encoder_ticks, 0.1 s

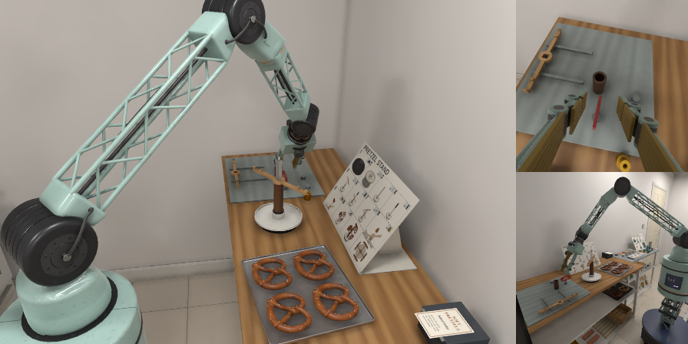R joints 51 51 92 -112 -32 -113, 772 -642 134, 60 5 -80, 7 -100 -1, 60. Torso joints 155. Base. Camera -647 -336 862, 88 -11 -47, -14 -99 -2
2626,2632,3097,778,1679,762,60,155,0,0,2048

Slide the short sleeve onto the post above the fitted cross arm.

2592,2643,3100,845,1727,751,60,155,0,0,2048
